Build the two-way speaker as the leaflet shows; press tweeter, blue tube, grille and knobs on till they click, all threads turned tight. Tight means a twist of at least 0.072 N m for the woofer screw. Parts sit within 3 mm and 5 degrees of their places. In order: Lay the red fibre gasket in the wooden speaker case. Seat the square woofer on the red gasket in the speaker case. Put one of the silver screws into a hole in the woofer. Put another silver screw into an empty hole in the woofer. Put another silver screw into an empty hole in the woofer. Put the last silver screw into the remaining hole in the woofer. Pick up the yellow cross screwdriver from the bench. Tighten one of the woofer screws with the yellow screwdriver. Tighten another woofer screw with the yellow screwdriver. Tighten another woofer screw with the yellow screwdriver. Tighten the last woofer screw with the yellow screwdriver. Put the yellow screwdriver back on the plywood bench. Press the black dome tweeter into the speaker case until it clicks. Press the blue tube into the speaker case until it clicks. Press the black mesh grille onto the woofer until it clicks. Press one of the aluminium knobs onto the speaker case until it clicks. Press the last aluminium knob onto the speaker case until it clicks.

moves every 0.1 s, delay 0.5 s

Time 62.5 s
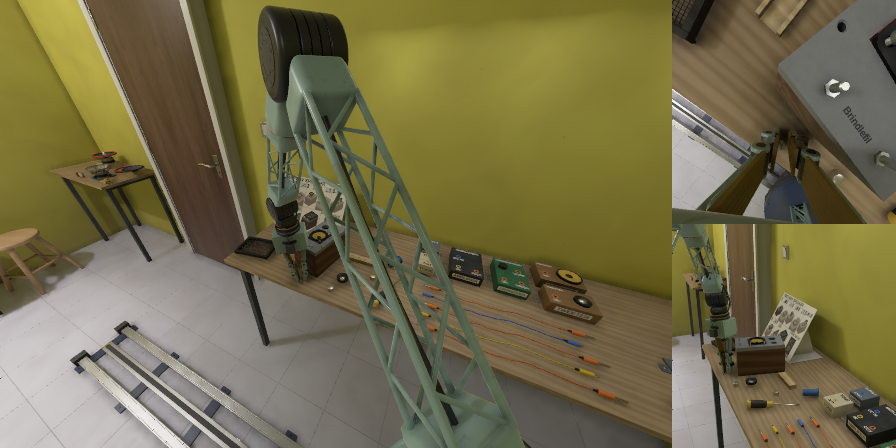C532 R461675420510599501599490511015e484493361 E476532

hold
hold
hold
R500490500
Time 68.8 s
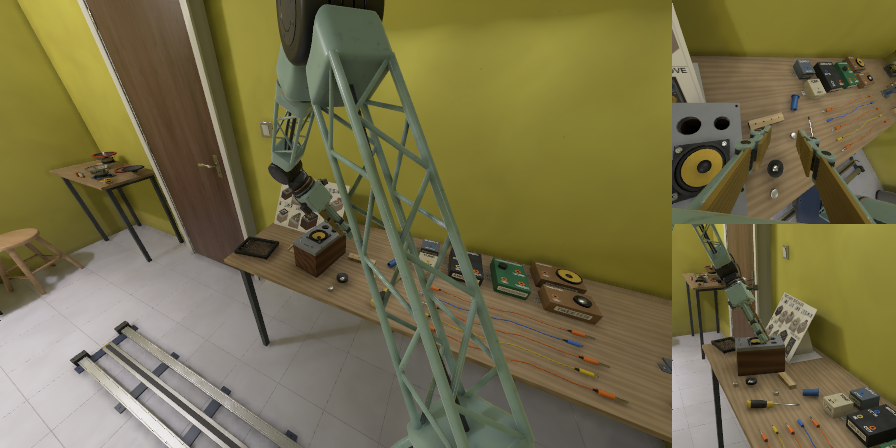C532 R509629433556583505555468422050e498479351 E476532

R527536458500500514500
R525533463501501510500
R520526471501501507500
R512517480
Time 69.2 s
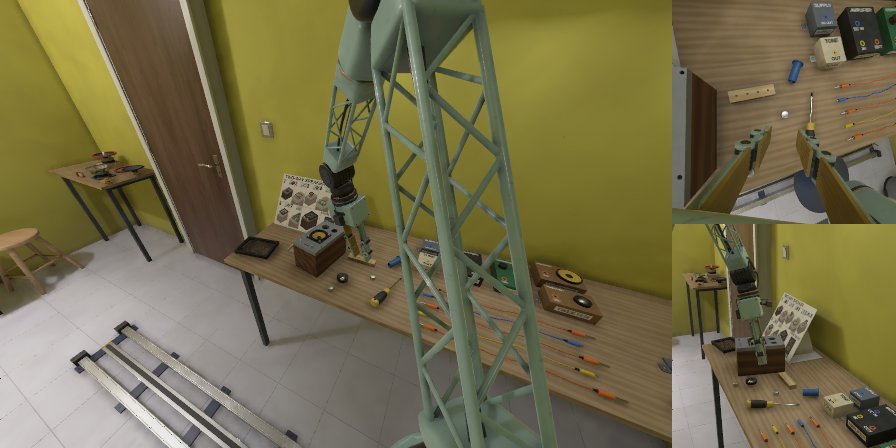C532 R524643415524597499568482429050e521469344 E476532

R505508491499500501500
hold
hold
hold
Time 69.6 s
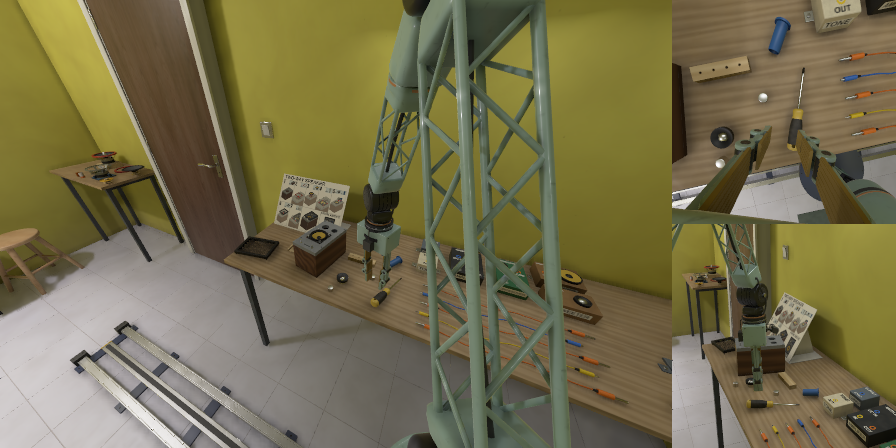C532 R536658397503600500570498429050e537468345 E476532

hold
hold
hold
hold
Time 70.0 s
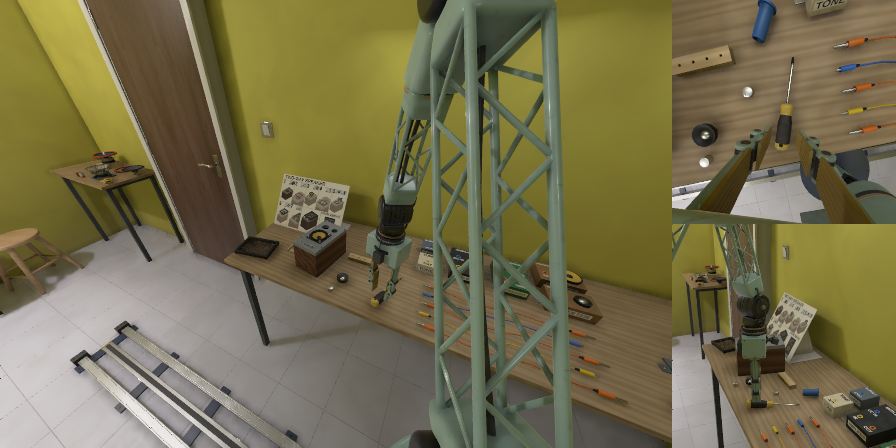C532 R540663392499600501570501428050e541469347 E476532

R499500501
hold
hold
hold
R500511500
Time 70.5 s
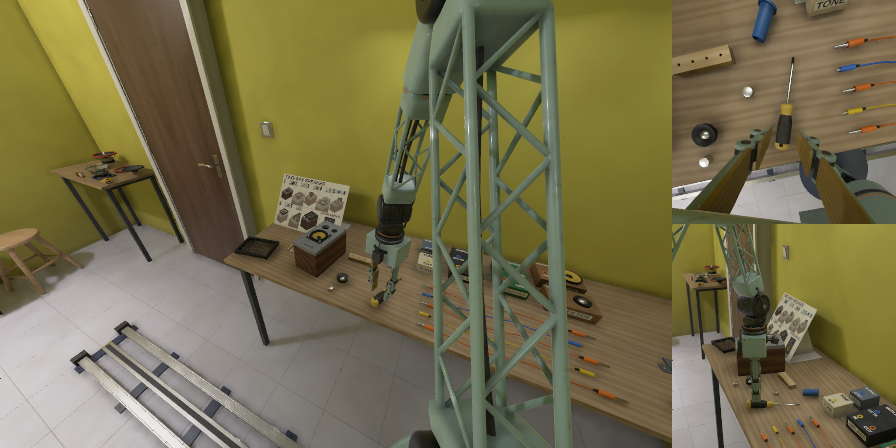C532 R540663392500600500570500428050e540469347 E476532

R499522500500499500500
R499527500
R500522500
R500513500
